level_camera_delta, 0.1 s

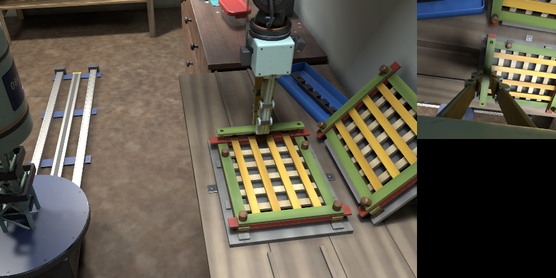R 129 633 855, 0 100 0, 14 0 -99, 23. Camera 706, 0 63 78, 100 1 0

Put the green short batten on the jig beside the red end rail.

R500508500500500500477
